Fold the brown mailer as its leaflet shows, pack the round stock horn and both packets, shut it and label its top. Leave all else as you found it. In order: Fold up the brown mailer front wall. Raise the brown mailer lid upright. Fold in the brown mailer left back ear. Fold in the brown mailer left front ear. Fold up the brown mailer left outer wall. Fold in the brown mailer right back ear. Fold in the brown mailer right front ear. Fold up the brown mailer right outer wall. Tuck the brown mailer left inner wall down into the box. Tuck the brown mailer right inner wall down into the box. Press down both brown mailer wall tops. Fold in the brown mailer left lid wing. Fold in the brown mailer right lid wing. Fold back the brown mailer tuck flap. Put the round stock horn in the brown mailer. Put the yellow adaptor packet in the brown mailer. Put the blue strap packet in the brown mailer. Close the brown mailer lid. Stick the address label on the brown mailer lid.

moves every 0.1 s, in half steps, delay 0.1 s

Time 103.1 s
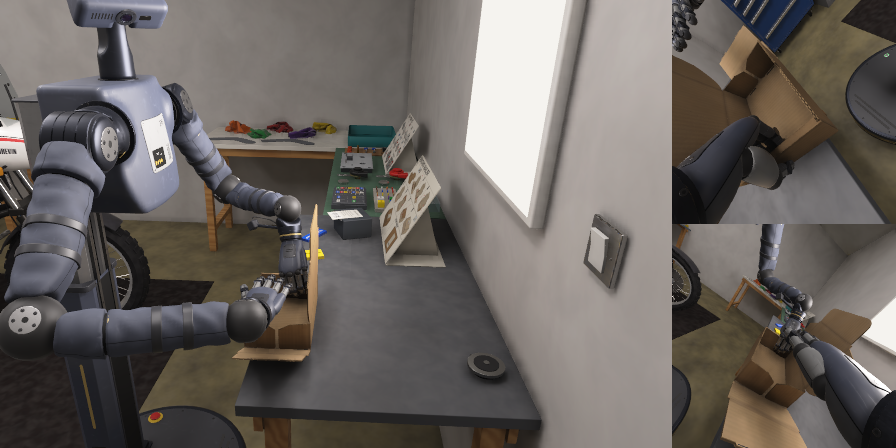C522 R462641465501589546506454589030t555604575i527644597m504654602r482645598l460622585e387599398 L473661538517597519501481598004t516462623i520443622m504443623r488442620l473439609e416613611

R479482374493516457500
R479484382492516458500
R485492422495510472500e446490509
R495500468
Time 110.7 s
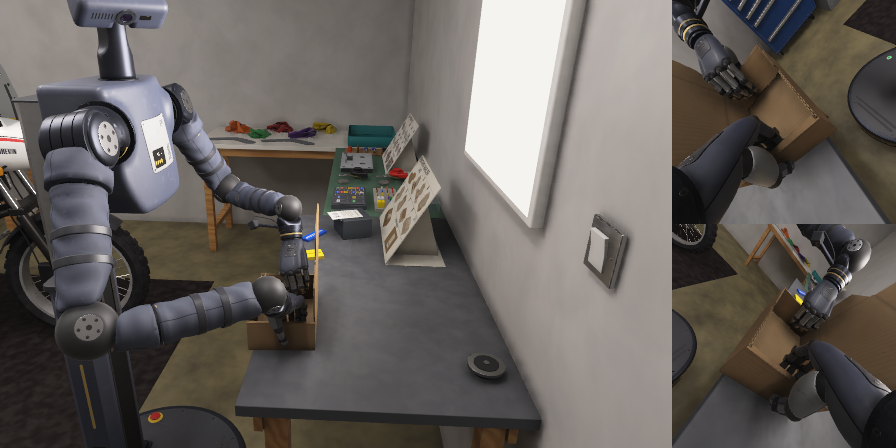C522 R473660484515598514503485599040t516522624i521578625m504576625r487574622l472574609e402610413 L473661538516597516501483599004t516462623i520443623m504443624r488443620l473439609e415613612

Rt501513497i500495499 Lt501482493i500508497
Ri500495499m500494499r500498499l500499500 L500502500t502478491i500510496m500508496
Rt501513497r500498499l500498500 L500506500t502474488i500511495r500501500
R501498503498500499500t501509499i500498500 L500510500502500501500i499512495m500509496
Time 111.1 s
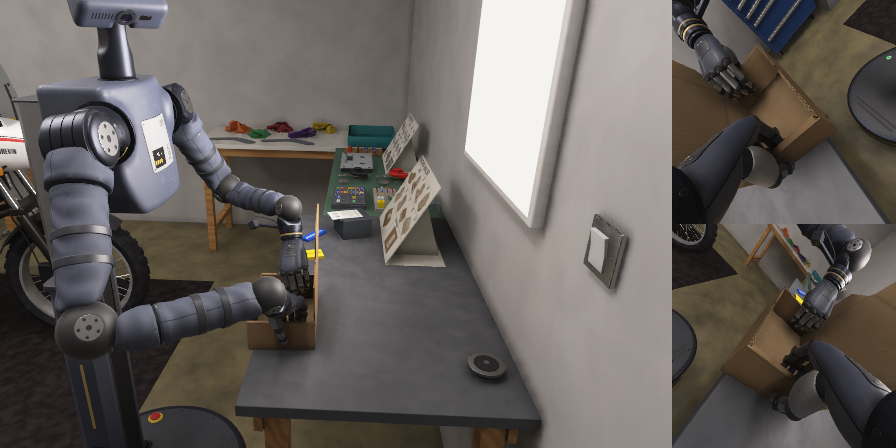C522 R473660484515598514503485599035t516524624i521574625m504574625r487572622l472573609e402610413 L473661538516597517501483599004t516463623i521443623m505444623r488443620l473439609e415613612

Rt500505500i500501501m500498500 Lt503473488
Rt500502500i500502501r500501501 Li499512495m501509496r500501500
Rt501502500i500502500m500499500 L500510500
Rt501501500
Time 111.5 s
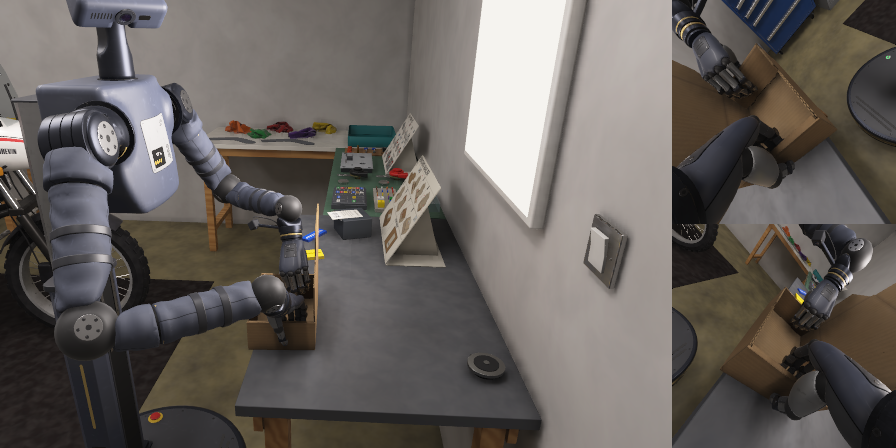C522 R473659484516598513503486599036t515523624i521575625m504573625r487571621l472571609e402610413 L473661538516597517501482598004t516463623i520444622m504444623r488444620l473439609e416613611

Rm500499500
Rt500501500r500499500
hold
R501502498497500501500t500505499i500499500
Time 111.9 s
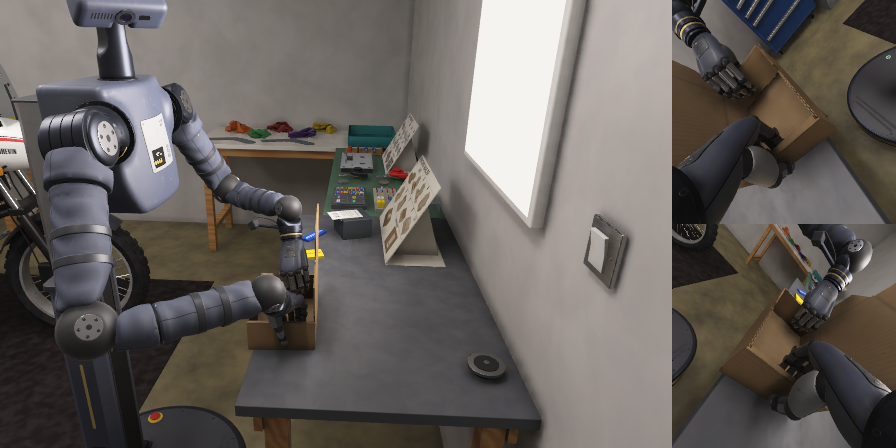C522 R473659485516598514503486599039t516521625i521576625m504573625r487572622l472571609e402610413 L473661538516597517501483598004t516463623i520444622m505444623r488444621l473439609e416613611

R501504498490500500500t501511498i500497500m500498500r500498500
R501508498481500499500t501516496i500494499m500496499r500498499
R502508501477500501500t501516496i500493499r500498499
R502506501479500503500t501516495i500493499m500495499r500497499
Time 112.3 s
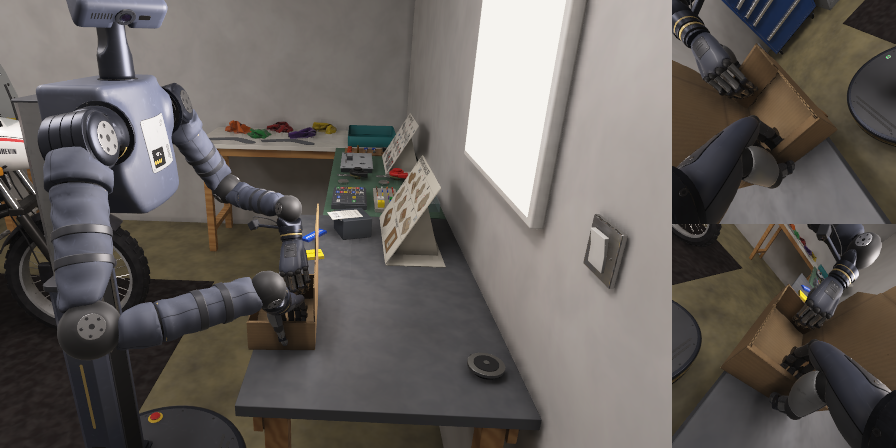C522 R473660484516598507503493600033t516525624i521573625m504572625r487570622l472571609e403610413 L473661538516597517501482598004t516463623i520444622m505444623r488444621l473439609e416613611

R502504501484500501500t502518495i500493499m500496499
R500502500t502519494i499493499m500496499
R500500500500500500500t502521493i499492498m500496499r500498500
R498500499504500501500t502523491i499490497m500494498r500497500
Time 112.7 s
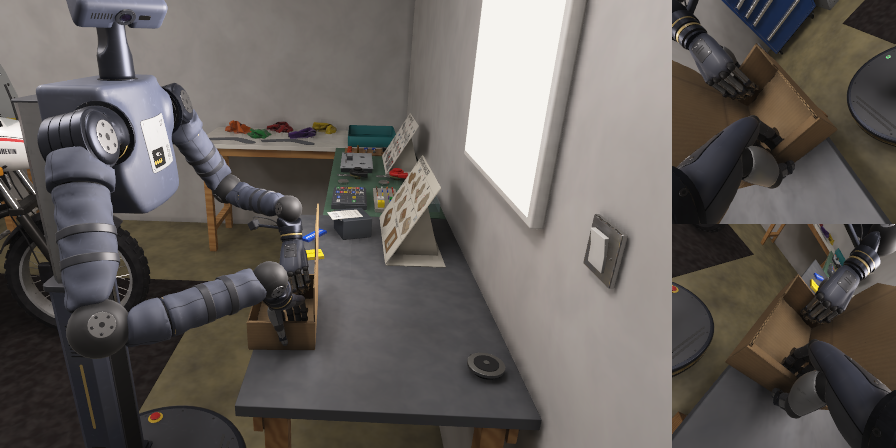C522 R473661483516599495503504600023t516531623i521569624m504569624r487568621l472571609e406610414 L473661538516597517501482598004t516463623i520444622m505444623r488444621l473439609e416613611

R499500497510500500500
R501498496514500500500t503526489i500485496m500489497r501496499l500496500
R502496494519500501500l500495500
R500498493522500500500t503525490
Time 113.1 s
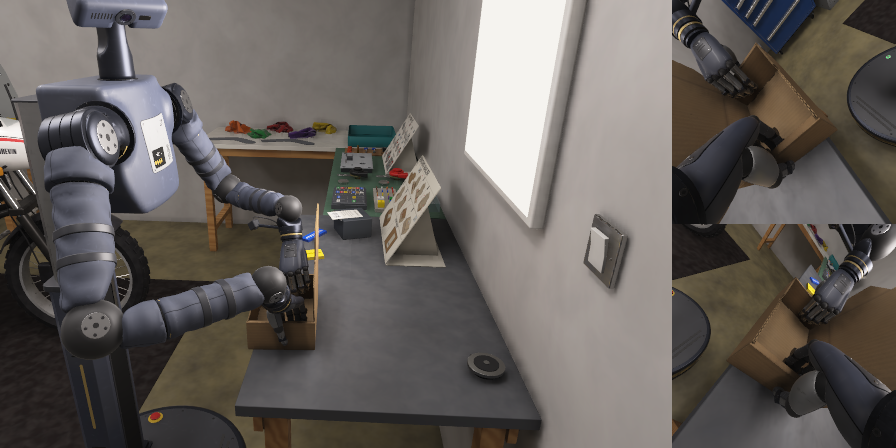C522 R473661482516599502503498600020t516534622i520568624m504568624r487567621l472571609e404610412 L473661538516597517501482598004t516463623i520444622m505444623r488444621l473439609e416613611

R501498491523502499500i500485496m501489497r500496499l500497500
R500498493520502499500m501489497r500496499
R502498497513500499500t503522491i499487496m501489497r500495499l500497500
Rr500495499l501496499
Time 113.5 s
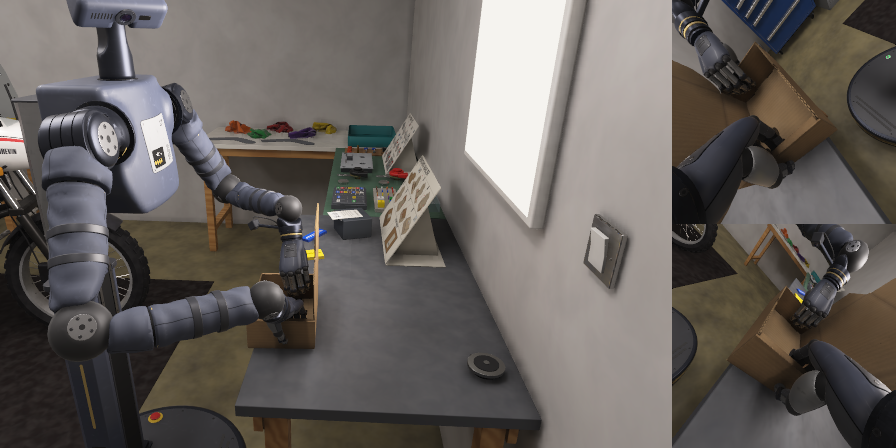C522 R473660481516597516503483598010t516539621i521563624m504564624r488566621l472567610e400609410 L473661538516597517501482598004t516463623i520444622m505444623r488444620l473439609e416613611

Rt503520492i499490497m500492497r500496499l501496499
Rm500492497r500496499l501496499
R507500505t503521491 L506510499
R525500505502504501500 L527508499
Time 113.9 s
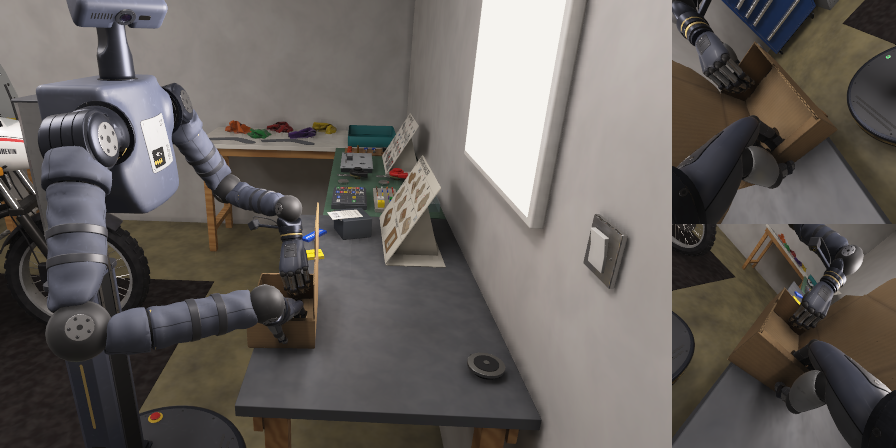C522 R473660480516597518502481598005t516541621i520559623m504561624r488563620l472565609e400609410 L473661538516597517501482598004t516463624i520444622m505444623r488444620l473439609e416613611

R545500504r500496499 L549508499500502500500
R554500506500504500500 L560510500500504500500
R554498506501504498500 L560510500
R553498505501504498500i500492497 L558508501500502500500
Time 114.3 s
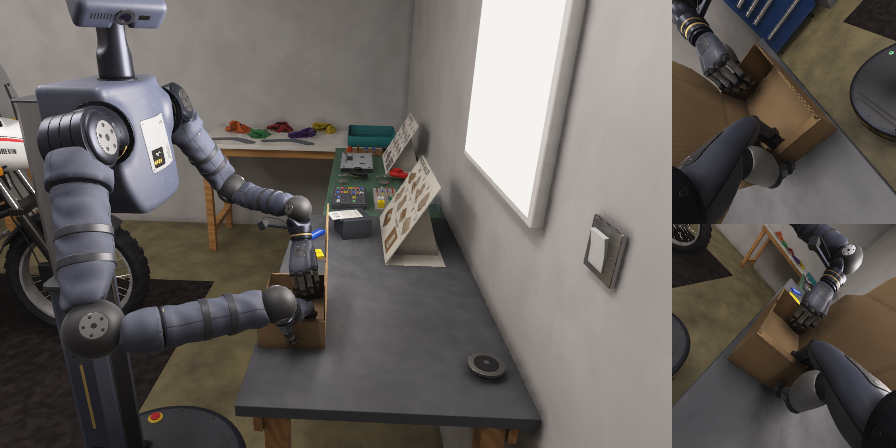C522 R480660480516597518504481598004t516540621i520559623m504560624r487562621l472565609e405610413 L481661538517597517503482598004t516463624i520444622m505444623r488444620l473439609e421612609

R549500507493502500500r501496499 L553508500502502501500
R538502512470498501500 L542508499506500502500
R526504515450496502500 L524508500509498501500
R513508516446498502500t502521490r500496499l500499500 L510508500506498499500
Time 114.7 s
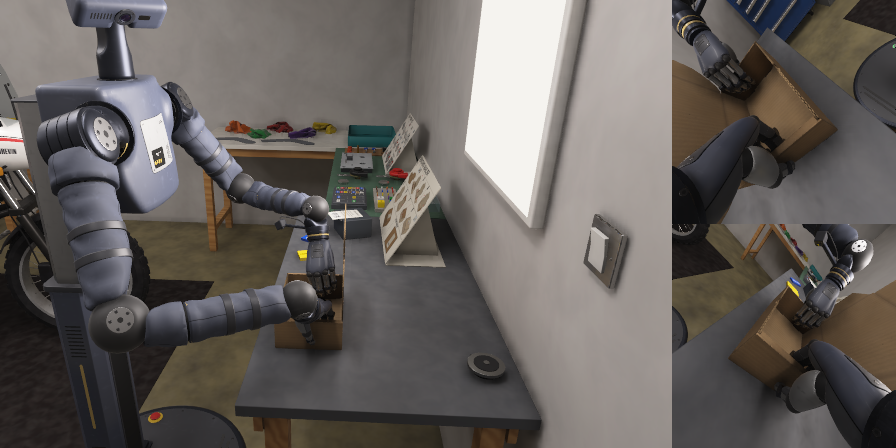C522 R490661481516598509504490599004t516540622i521559623m504560624r488561620l473563609e415609417 L492661539516597519504480598004t516463624i520444622m505444623r488444621l473439609e429610604

R505510513451500501500t502523490i500490497m501492498 L503510499506498499500
R502516508462500498500t502524489i500491497 L501516498513500499500
R503520507473500501500l500499500 L502520497517500500500
R503522502t502527488r500500501 L501524498513500502500
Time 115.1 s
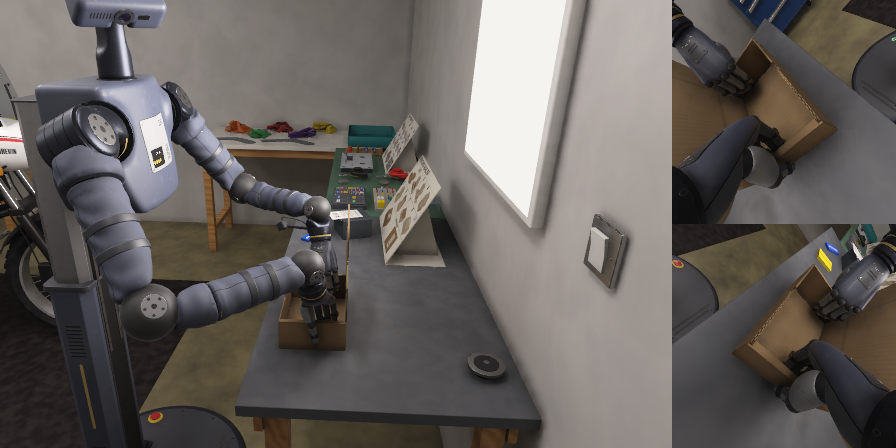C522 R491661482516596476503524597005t517538623i521558623m504557624r488558620l473562609e424607422 L493661539517595525503475597004t516463624i520445622m505444623r488444620l473439609e431610602

R502524501t502527487i500493498m500495498 L502524501t503470486i500510496m499508496r500502500
Rt502528486i499491497m500495498 L502524501t503468485i500507498m499505499
Rr500498500
hold
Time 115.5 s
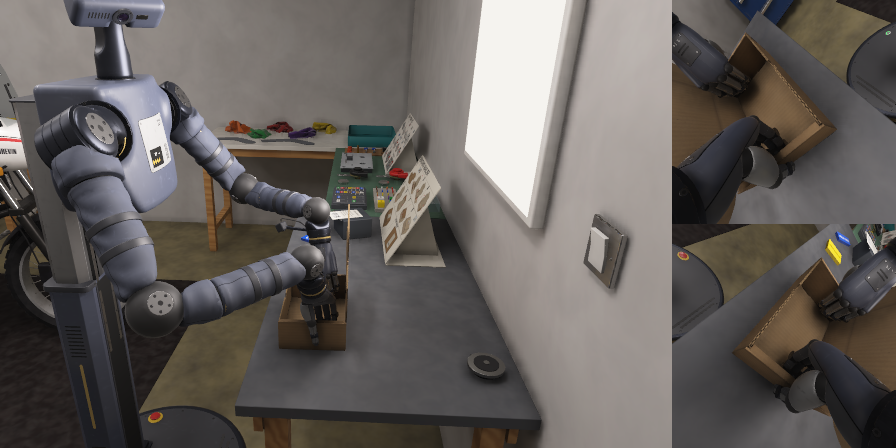C522 R491661482516594471503529596005t517537623i521557623m504557623r488558621l473561609e426607424 L493662538518594529503470595004t516464624i520445622m504445622r488445621l473439609e432610601

Lr500502499
hold
Rr500498500
Rt502519492i500495498m500497499r500499500 Lt502478492i500505499m500503499r500501500
Rt500505499i500499500m500499500 Lt500495499i500501500m500501500r500501500
Rt500499500i500501500m500501500r500502500l500501500 Lt500501500i500499500m500499500r500499500l500499500
Rt500498500i500503501m500503501r500503500l500503500 Lt500502500i500497500m500497500r500497500l500497500
Ri500503500m500503500r500504500 Lt500502499i500496500m500496500r500496500l500496500
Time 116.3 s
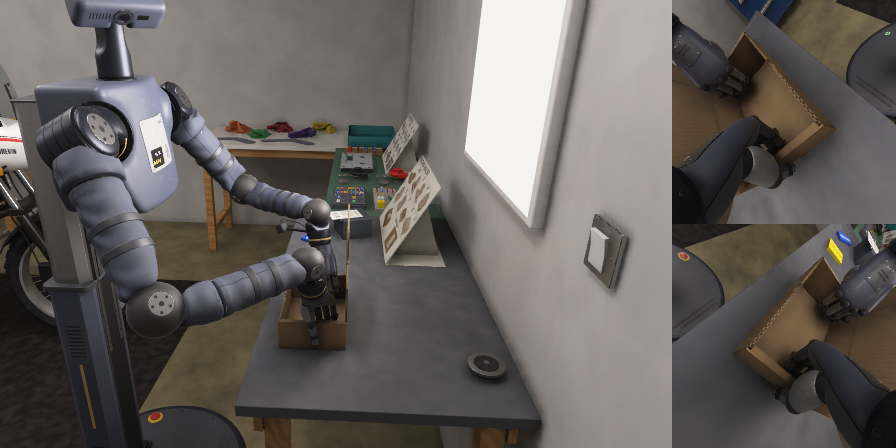C522 R491663482515594471503529596007t516535624i520557623m504556623r488556621l473561609e426608424 L493663538517594529503470595006t515466624i520445623m504445623r488446621l473438609e432610600

Lr500496500
Rl500501500 Lt500501499
R501502498
R504500498502500494500 L503500502497500493500
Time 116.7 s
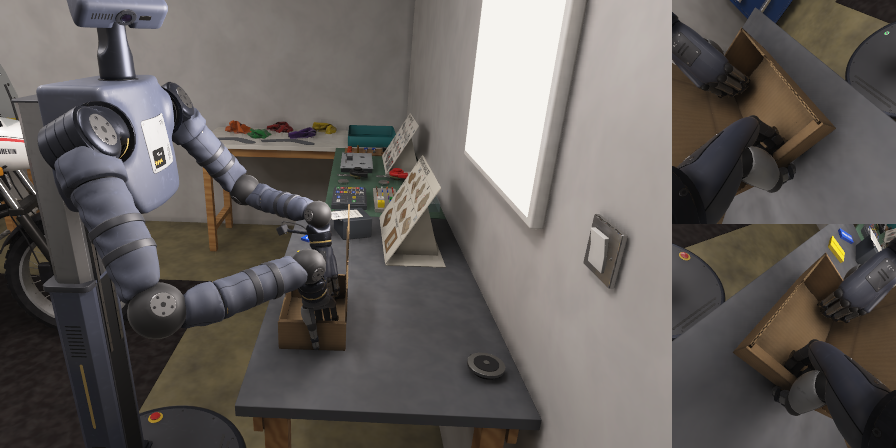C522 R491664482515594470503530595011t516534623i520559622m504559623r488560621l473564609e426608424 L493664538517594530503469595012t515469624i520441622m504441623r488441620l473435609e432610600

R509494497509496472500 L509494504488504475500
R514488497517494454500 L514488505480506455500
R514484497522492447500 L515486503476508447500
R515486496523492445500 L517486504474508446500t500500501
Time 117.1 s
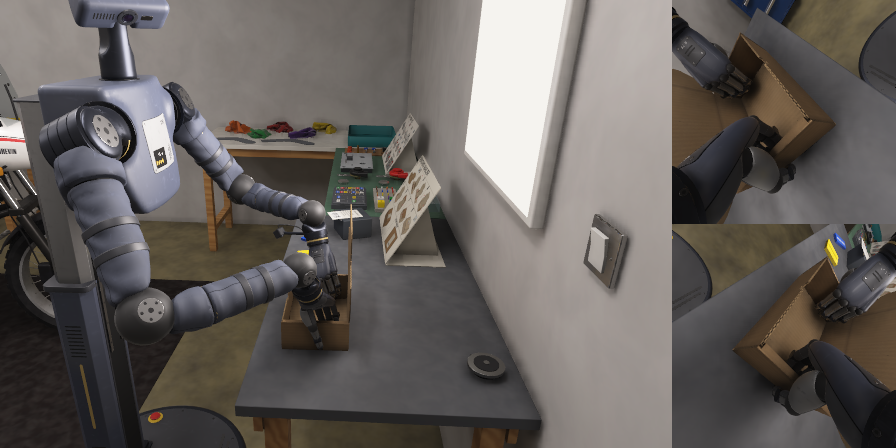C522 R494663482532592477505523597011t516534623i520560623m504559623r488560621l473564609e420609420 L496663539533592522501477597013t515469623i520440623m504441623r488441620l473435609e426611606

R519488496523492445500t500498500i500499500m500501500r500502500l500501500 L519488504476508447500t500502501i500498501m500497501r500496501
R519492496521492449500i500499501m500502501r500504500l500502500 L519492504478508451500i501498502m500496502r500495501l500499500
R517498497515494460500t499497501i501502502m500503502r500504501 L515498503483506462500i501497502r500495501
R509506497510496475500i501503502m500503502 L509504504488504475500m500497501
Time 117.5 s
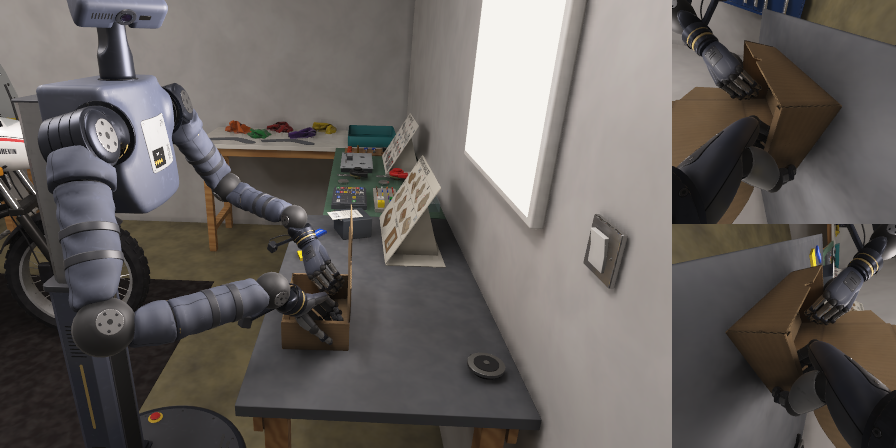C522 R498659482562578492505507600012t516533623i520559623m504560623r488561621l473565609e407609412 L500660538563578506501492600015t515470624i520439623m504439624r488439621l473434609e414612614

R504512501505498489500t499498501i501504501m500503501r500502501 L504512501493502488500i500498501
R502516501i500503501r500501500 L503516499
R500516500 L501516498
R500516500 L500518500
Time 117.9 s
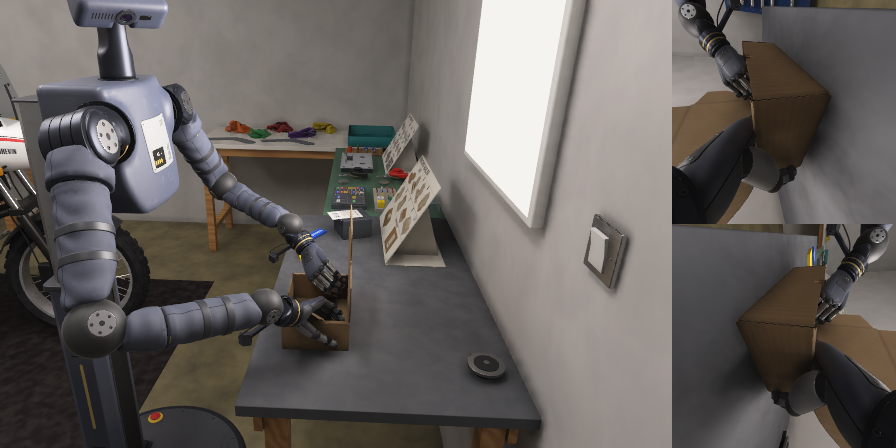C522 R501661482574567498503500600019t515530624i521563625m504564625r488565622l473566609e405608411 L502661539574567498502500600019t515471624i521436625m504436625r488436622l473434609e412612615

R500522500 L499524502e497506493
R500526500 L499528502e495506494
R499524497 L501526503e495506497
Rl500501500 Le494504498
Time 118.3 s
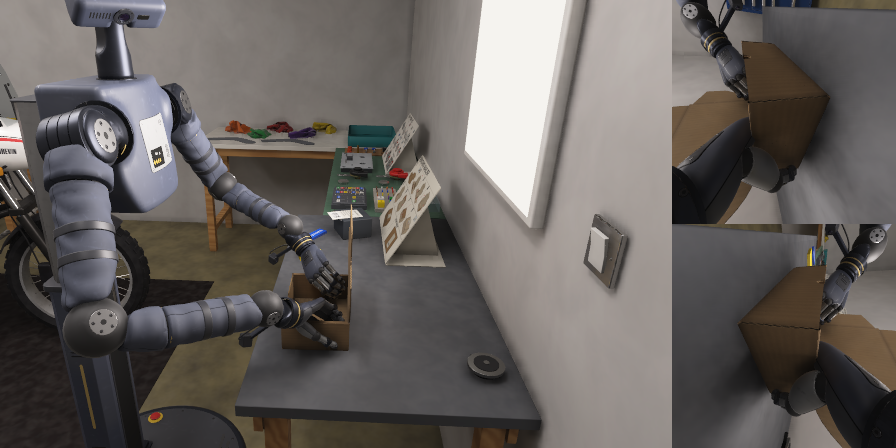C522 R500662482574568498503499600020t515530624i521564625m504564625r488565621l473566609e406608412 L502662538573568498502501600020t515471624i521436625m504436625r488436622l473434609e412612615

hold
hold
R501496496e488504499 L502496504
R499472497499498497500e486502495 L501470503501500498500
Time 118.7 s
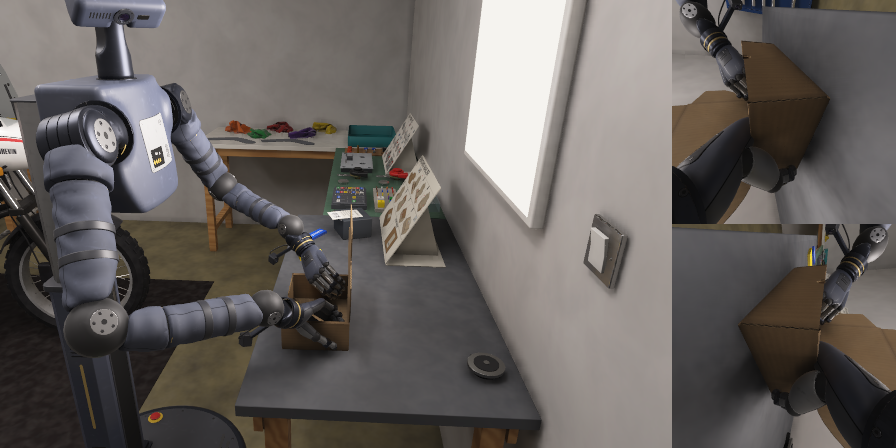C522 R500662482573569498504499600020t515530624i521564625m504564625r488565621l473567609e406609412 L502662538573569498502501600020t515471624i521436625m504436625r488436622l473434609e412612614

R494444501502502511500e496494492 L492442502500498514500
R479426505504508529500 L477424501498494535500
R470428509505512542500 L472422510494490547500
R468440515505516549500 L478434526491490552500e532472520
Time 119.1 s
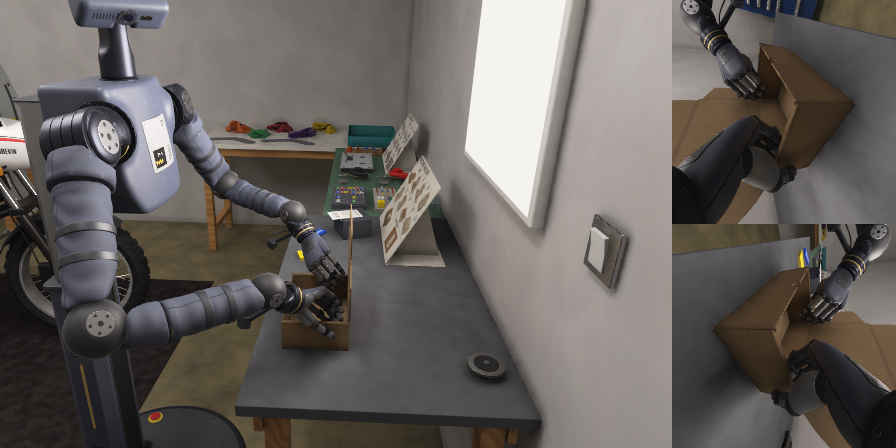C522 R498653482565576497506499600020t515530624i521564625m504564625r488565621l473567609e406608411 L499652539563577500500500600020t515471624i521436625m504436625r488436622l473434609e414610617

R471456529508522549500 L495454564478496550500e518462541
R472470544510528546500 L509468601464500546500e502456554
R470484557512534542500 L518478629456502540500e491462549
R470492565512536540500 L525482633454502536500
